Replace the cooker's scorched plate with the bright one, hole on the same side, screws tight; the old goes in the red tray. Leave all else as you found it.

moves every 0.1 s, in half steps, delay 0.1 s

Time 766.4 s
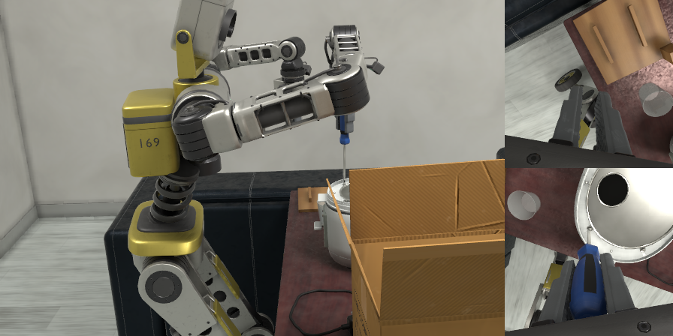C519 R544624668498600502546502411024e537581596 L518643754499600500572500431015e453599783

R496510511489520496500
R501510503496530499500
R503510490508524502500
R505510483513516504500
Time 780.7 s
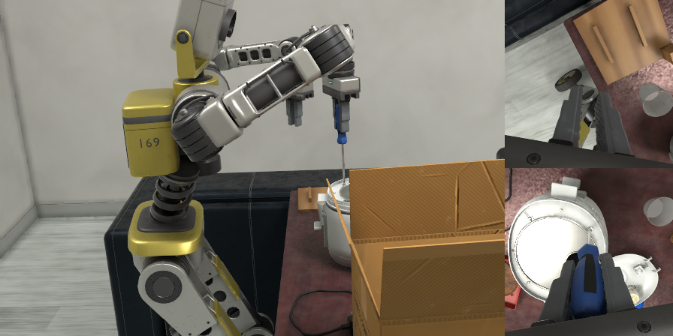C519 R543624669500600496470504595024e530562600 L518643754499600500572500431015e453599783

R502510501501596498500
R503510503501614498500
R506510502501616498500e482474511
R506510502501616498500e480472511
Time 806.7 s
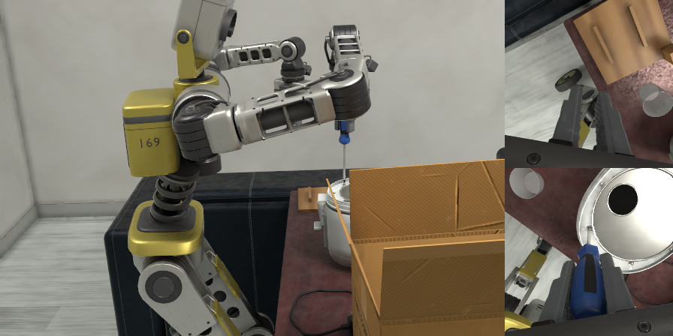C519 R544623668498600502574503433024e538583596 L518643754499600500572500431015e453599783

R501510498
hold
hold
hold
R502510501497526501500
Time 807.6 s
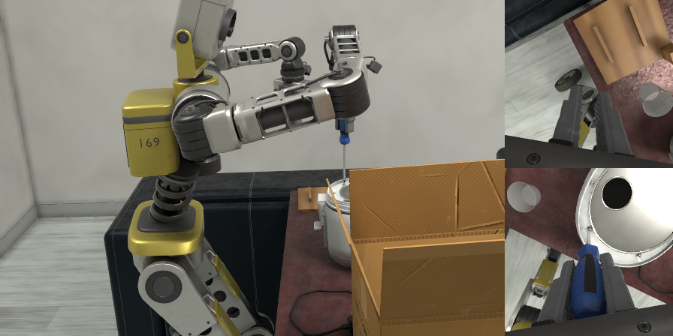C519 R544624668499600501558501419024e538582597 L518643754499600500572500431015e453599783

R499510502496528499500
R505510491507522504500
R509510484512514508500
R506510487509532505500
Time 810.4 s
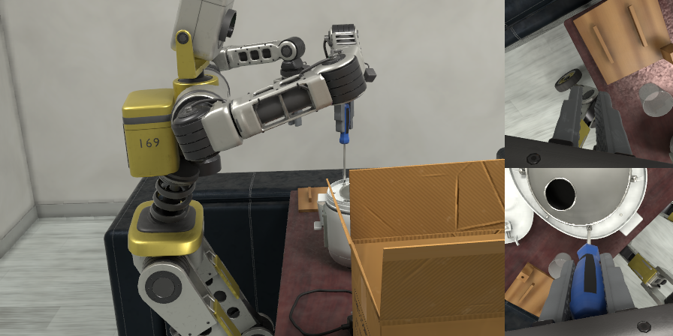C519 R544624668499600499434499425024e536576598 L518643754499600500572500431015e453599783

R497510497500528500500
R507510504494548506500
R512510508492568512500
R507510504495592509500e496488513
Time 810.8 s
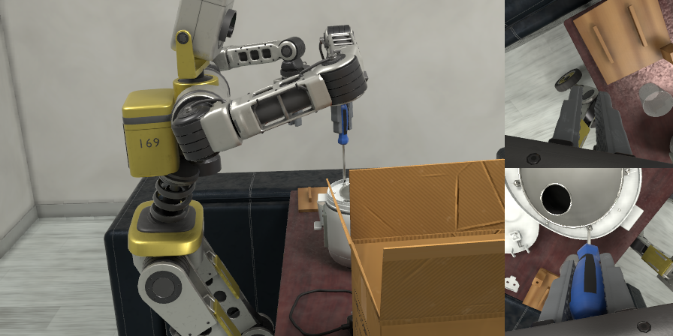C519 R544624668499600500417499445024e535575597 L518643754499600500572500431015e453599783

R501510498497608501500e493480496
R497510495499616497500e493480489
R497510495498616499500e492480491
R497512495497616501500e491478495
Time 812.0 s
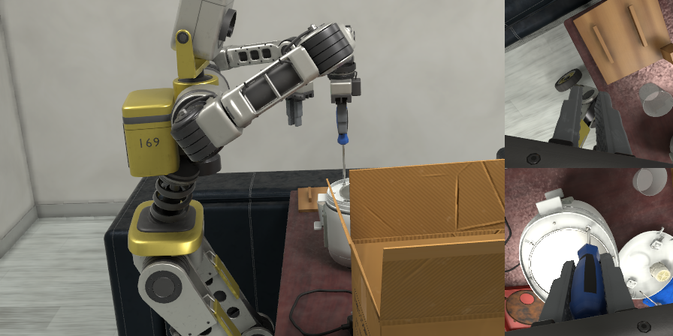C519 R543624668501600503523497597024e528560596 L518643754499600500572500431015e453599783

R498512499
hold
hold
R498512499499548502500
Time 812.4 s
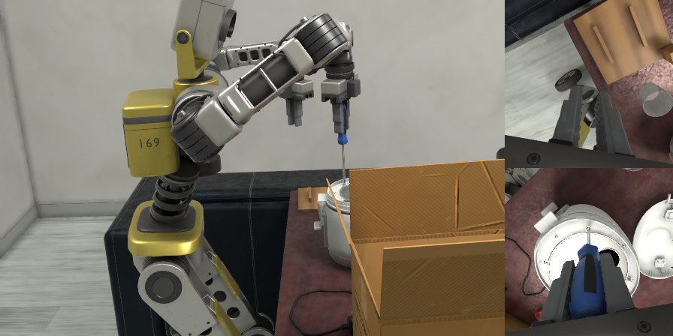C519 R543624668501600502551498586024e526557597 L518643754499600500572500431015e453599783

R497512501499594502500
R497512501497598501500
R499512502497580501500
R500512500499548502500
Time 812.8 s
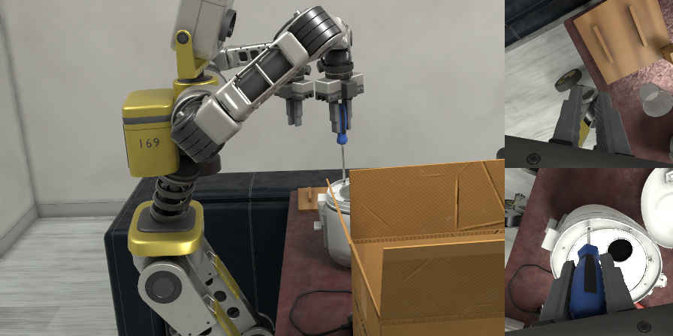C519 R542624668502600501589498545024e522552600 L518643754499600500572500431015e453599783

R500512500
hold
hold
R498504499498490499500
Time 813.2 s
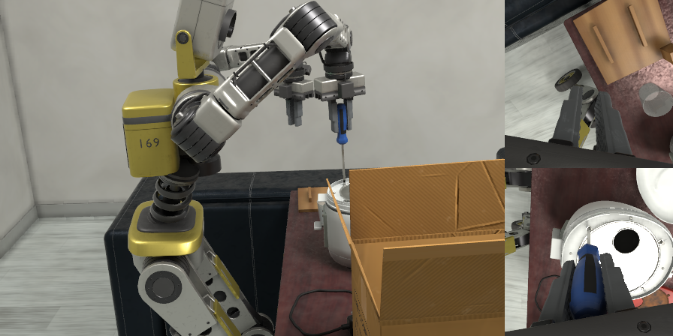C519 R542624668502600500595498532024e522551601 L518643754499600500572500431015e453599783

R498498499498474499500
R500496500499448502500
R501496498499424502500
R501498498498404499500
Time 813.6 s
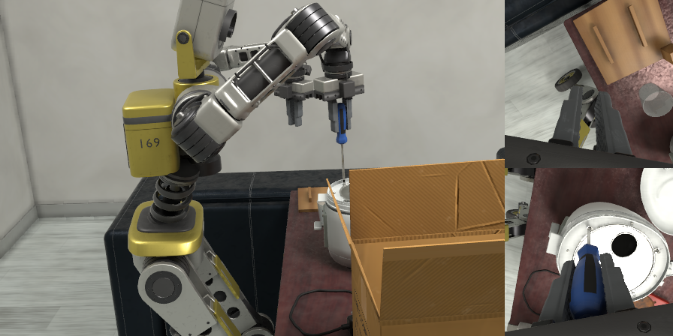C519 R542623668502600500586499551024e523553600 L518643754499600500572500431015e453599783

R501500498498394499500
R501500498498390499500
R501500498500388500500
R501500498499388502500
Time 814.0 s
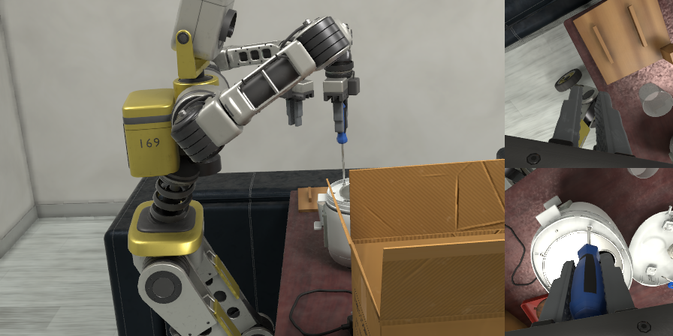C519 R542623668502600500528499596024e528559598 L518643754499600500572500431015e453599783

R501500498499390502500e514524494
R503500499500390500500
R503500499500388500500
R503500499500388500500
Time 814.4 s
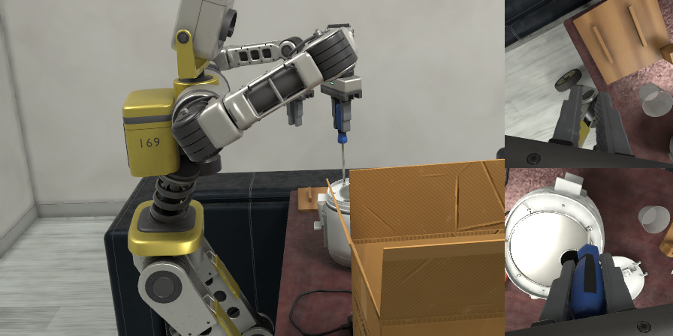C519 R543623667500600501448500585024e531565596 L518643754499600500572500431015e453599783

R503500499500388500500
R503500499502388501500
R504500499502388501500
R504502499502388501500e507520498
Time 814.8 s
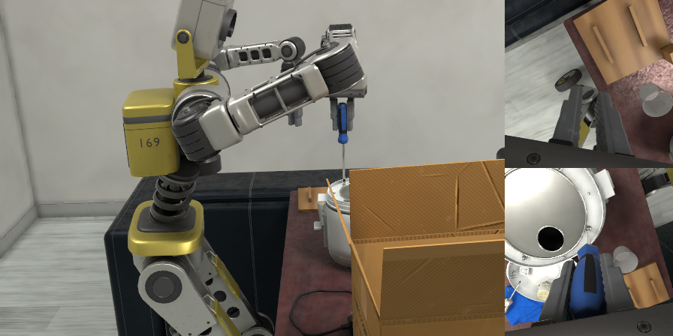C519 R543623667499600501402499519024e534571595 L518643754499600500572500431015e453599783

R503502499503388499500
R502500501503388499500
R502500501501388498500
R503500503501388498500
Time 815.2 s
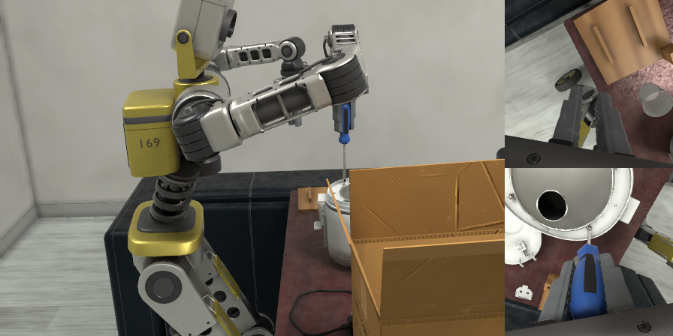C519 R544623667499600502420500440024e536576595 L518643754499600500572500431015e453599783

R501500503503388499500
R502500501503388499500
R500500500503388499500
R499500502503388499500
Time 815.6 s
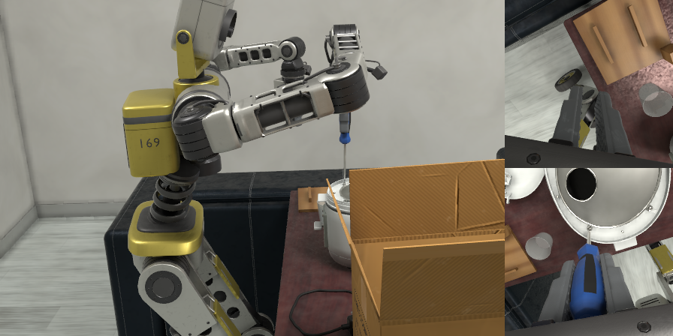C519 R544623667498600502491502400024e537580596 L518643754499600500572500431015e453599783

R499500502503390499500e502508501
R500500500501402498500
R500500500501418498500
R499504502503452499500
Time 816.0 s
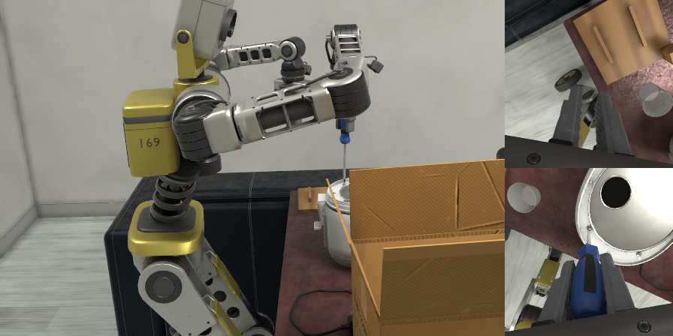C519 R544623667497600502564503423024e538583596 L518643754499600500572500431015e453599783

R499506502
R498508499500496500500
R498510499
hold
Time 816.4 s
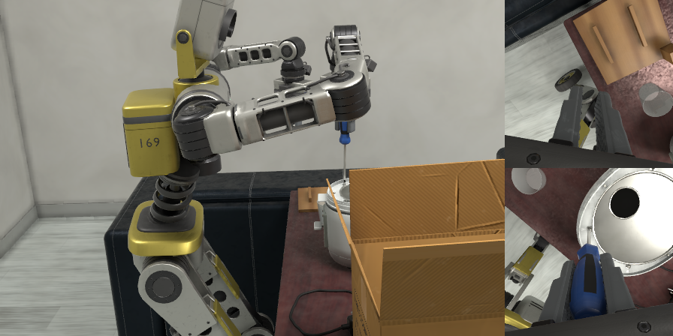C519 R544624668498600503579503439024e538584596 L518643754499600500572500431015e453599783

hold
R501504498
R501498498
hold
R500502500
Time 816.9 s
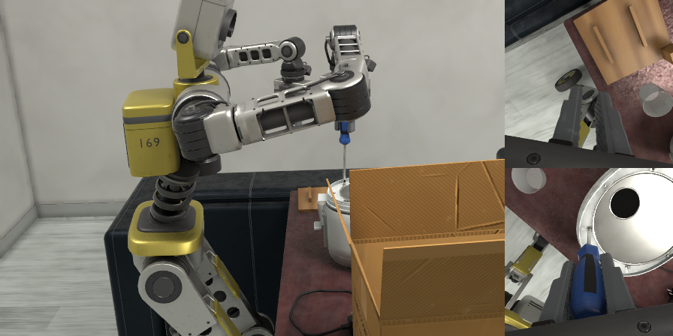C519 R544623668498600502580503440024e538584596 L518643754499600500572500431015e453599783

R500508500
R500510500
hold
hold
R494512506494500494500
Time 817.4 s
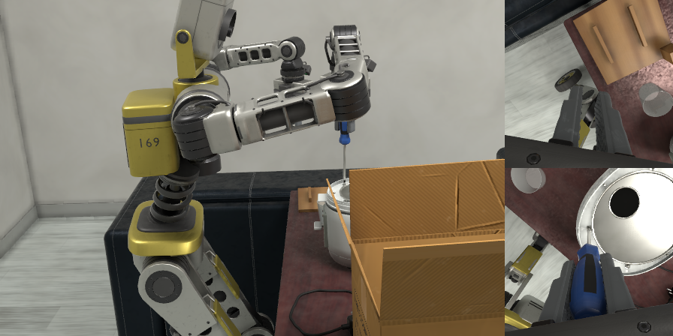C519 R544624668498600502580503440024e538584596 L518643754499600500572500431015e453599783

R490512512490506491500
R493512510492526493500
R501512503498544499500
R508512494505534506500
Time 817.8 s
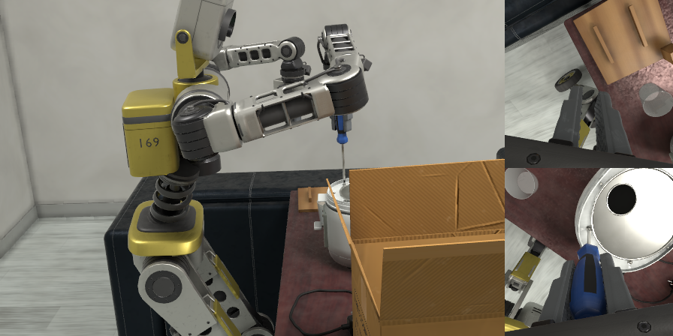C519 R543624669502600497572496430024e537582600 L518643754499600500572500431015e453599783

R512512487510518509500
R509512490508522507500
R503512497502532501500
R496512507493526496500
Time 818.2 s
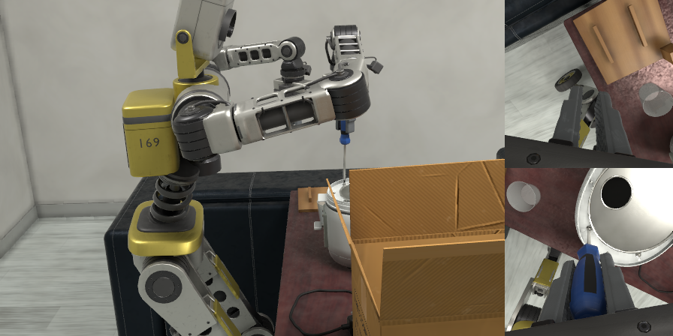C519 R544624667498600502554503416024e538583596 L518643754499600500572500431015e453599783

R492512512488514492500
R495512511491524495500
R501512503498538499500
R505510491507530504500
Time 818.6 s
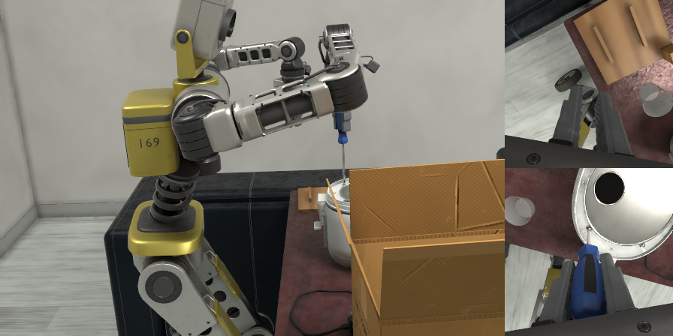C519 R543624669501600496541496409024e537581600 L518643754499600500572500431015e453599783

R507510485513516506500
R504512487510522503500
R501512496502534501500
R500512508492526500500
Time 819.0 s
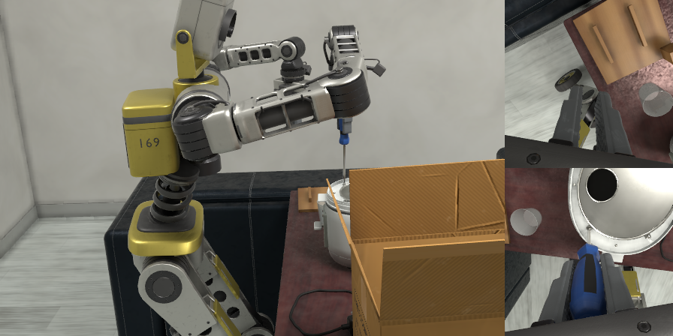C519 R544624667499600503520503402024e537582595 L518643754499600500572500431015e453599783

R499512516486514498500
R498512512488524498500
R501512503496538499500
R503512490508530500500
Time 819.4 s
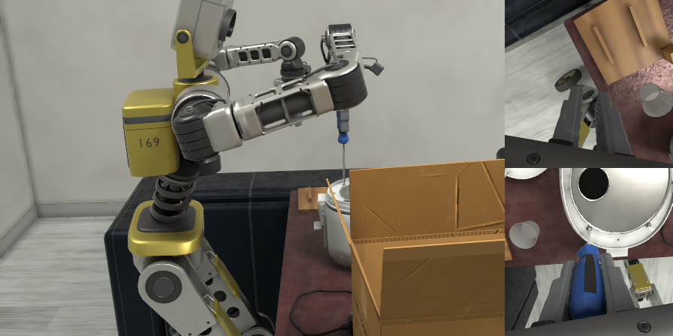C519 R543624670500600495505495400024e537580601 L518643754499600500572500431015e453599783

R502510482515516500500
R500512485511522499500
R499512496502532501500
R501512509491524501500
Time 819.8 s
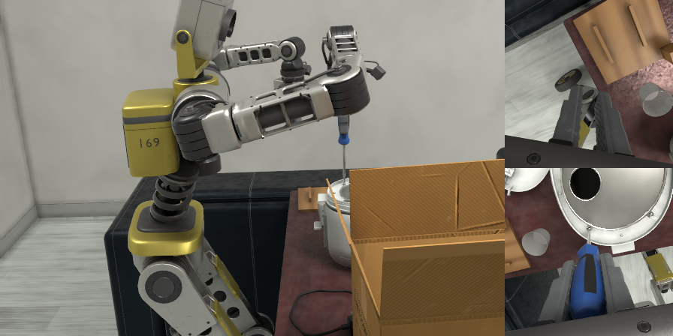C519 R544624667500600503484503401024e537581594 L518643754499600500572500431015e453599783

R503512516484514503500
R503512511489524503500
R502512501497538501500e498492506
R499512489507530498500
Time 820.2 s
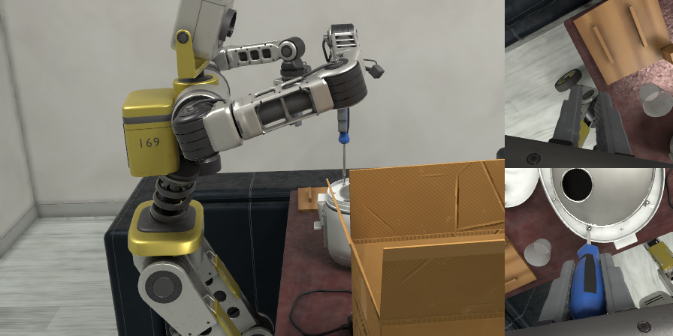C519 R544624669499600496470496405024e537579600 L518643754499600500572500431015e453599783

R497510484512516495500
R495510488508522496500
R499512497501534498500
R504512508492526504500
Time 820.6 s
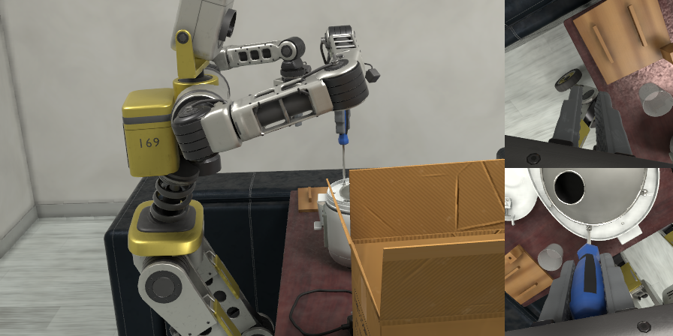C519 R543624667501600503450503414024e536578595 L518643754499600500572500431015e453599783

R508512513487514507500
R508512509490524505500
R504512501497542501500
R494510492504560495500
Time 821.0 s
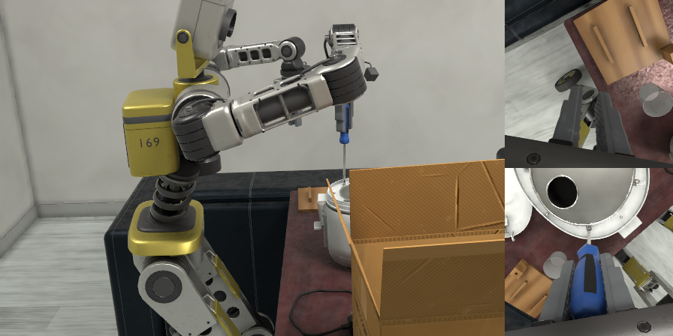C519 R544624669498600497434496425024e536577600 L518643754499600500572500431015e453599783

R489510488507574490500
R492512493505594491500
R496512499501610498500
R499512502497618501500e492478512
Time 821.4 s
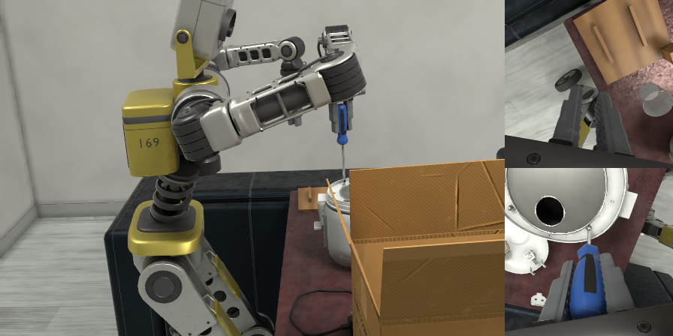C519 R542624668503600501404503471024e535574595 L518643754499600500572500431015e453599783

R501512504497620501500e490476512
R499512504500620500500e491478510
R499512504500620500500e491480508
R501512503500620500500e491480510
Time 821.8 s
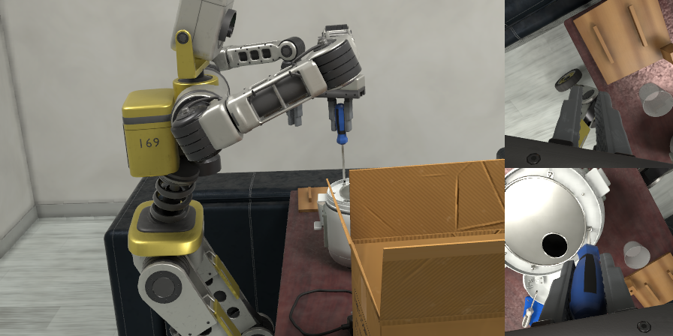C519 R542624668502600497423503564024e532567598 L518643754499600500572500431015e453599783

R503512503500620500500
R503512503500620500500
R503512503501612498500
R503512503501570498500
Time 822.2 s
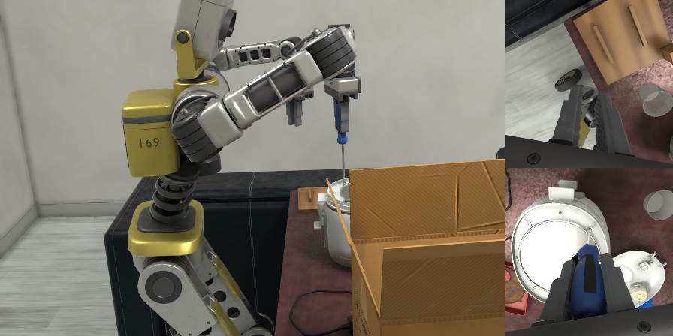C519 R543624669499600497489503599024e531564600 L518643754499600500572500431015e453599783

R503512503500526500500
R502512501500506500500
R502512501
R502512501501508498500
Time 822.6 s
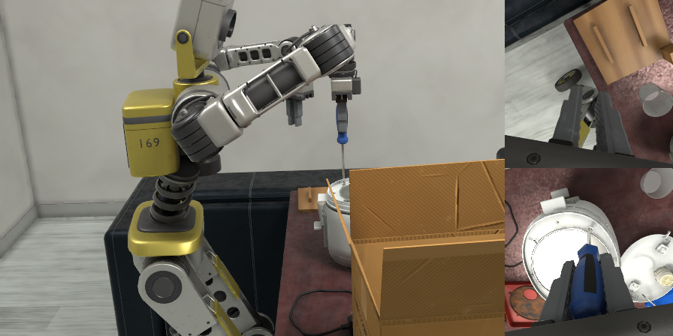C519 R543624669499600496510504599024e530562601 L518643754499600500572500431015e453599783

R504512501501550498500
R504512501501594498500
R506512500501614498500
R506512500501616498500
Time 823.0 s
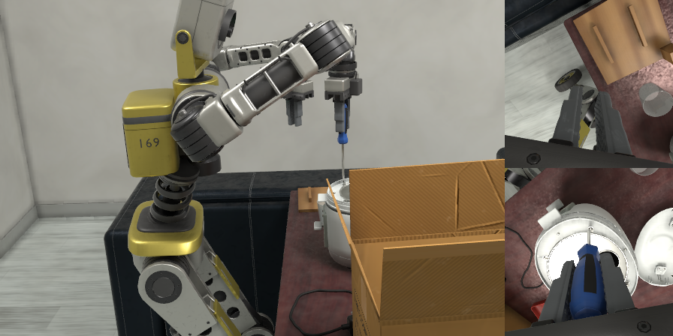C519 R543624669497600497561504579024e528559601 L518643754499600500572500431015e453599783

R504512499499602497500e483474507
R504512499499580497500e483476507
R504512499499548497500
hold
